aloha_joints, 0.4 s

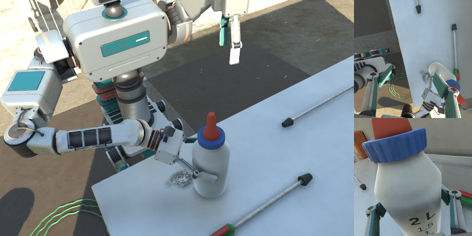R joints 89 31 -84 97 -149 32 -144, 748 20 948, 64 69 -34, 73 -69 -1, 108. L joints 147 20 -108 66 -102 135 -119, 590 182 1203, 1 0 -100, 92 -39 0, 104. Torso joints 195. Camera 1130 -277 1598, -65 32 -69, 50 86 -8
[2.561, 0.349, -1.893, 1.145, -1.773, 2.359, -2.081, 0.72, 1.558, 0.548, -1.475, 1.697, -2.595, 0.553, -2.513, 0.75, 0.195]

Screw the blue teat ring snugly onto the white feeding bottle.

[2.562, 0.346, -1.897, 1.143, -1.774, 2.363, -2.085, 0.72, 1.520, 0.538, -1.453, 1.638, -2.656, 0.558, -2.487, 0.71, 0.195]
